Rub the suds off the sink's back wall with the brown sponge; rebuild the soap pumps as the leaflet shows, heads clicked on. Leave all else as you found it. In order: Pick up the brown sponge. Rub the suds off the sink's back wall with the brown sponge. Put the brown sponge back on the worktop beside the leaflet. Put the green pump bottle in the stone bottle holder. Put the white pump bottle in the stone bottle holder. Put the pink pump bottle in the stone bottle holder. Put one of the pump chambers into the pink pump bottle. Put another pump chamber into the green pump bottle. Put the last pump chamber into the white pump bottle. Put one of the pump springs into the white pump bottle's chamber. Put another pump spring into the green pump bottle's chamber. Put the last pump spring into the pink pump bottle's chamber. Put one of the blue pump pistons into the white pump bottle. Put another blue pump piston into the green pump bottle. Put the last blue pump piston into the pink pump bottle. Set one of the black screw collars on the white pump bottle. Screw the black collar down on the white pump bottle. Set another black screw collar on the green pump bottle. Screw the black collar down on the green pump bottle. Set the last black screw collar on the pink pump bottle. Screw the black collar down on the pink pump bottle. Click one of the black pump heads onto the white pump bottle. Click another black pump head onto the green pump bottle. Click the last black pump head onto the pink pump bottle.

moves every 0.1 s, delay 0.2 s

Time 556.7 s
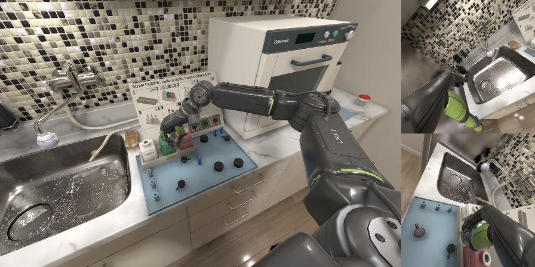C541 R474599359501600500401501514007t515533624i524555626m507555625r490542559l478541553e572553334 L369532255500600500547500412096t515512623i521394624m504394625r487393622l472396602e385527171 E472541

R482496525500512501500i498495498e478494504
R488499517500507501500
R495499509501503500500
R500499502501501500500
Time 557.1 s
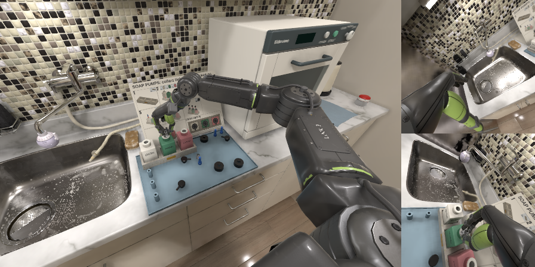C541 R467598369500600499404501529007t515533624i524555626m507555625r490542557l478541553e562551336 L369532255500600500547500412096t515512623i521394624m504394625r487393622l472396602e386527171 E472541

hold
hold
hold
hold
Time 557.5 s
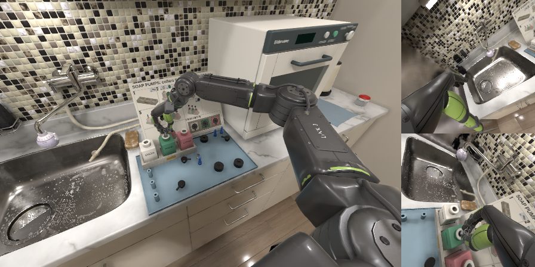C541 R467598369500600500404501530007t515533624i524555626m507555625r490542557l478541553e561551336 L369532255500600500547500412096t515512623i521394624m504394625r487393622l472396602e385527171 E472541

R501501499502500502500
R501504499503500504500
R502505499502500503500
R502506500502500502500
R501506499m499498499
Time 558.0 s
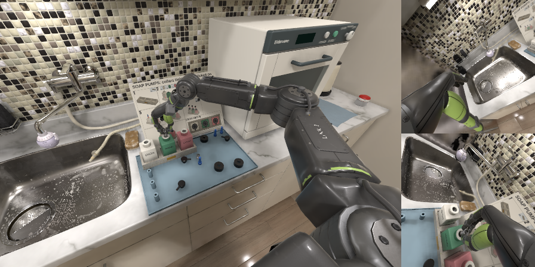C541 R467600370497600503405496530007t515533624i524555626m507555625r490542557l478541553e563552336 L369532255500600500547500412096t515512623i521394624m504394625r487393622l472396602e386527171 E472541

R501506499
hold
hold
R502499500
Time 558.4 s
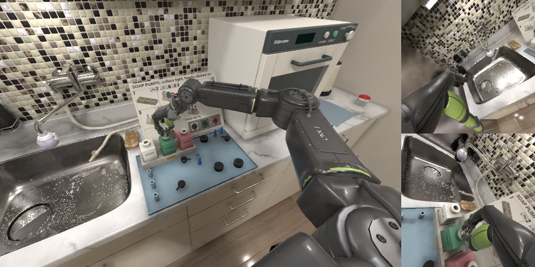C541 R467602369496600504405495529007t515533624i524555626m506555625r490542557l478541553e564554336 L369532255500600500547500412096t515512623i521394624m504394625r487393622l472396602e386527171 E472541

hold
Rt501506499i499496499m500499500
Rt500502500i500499500
Rt500499500i500501500m500501500
Rt500497500i500503500m500503500
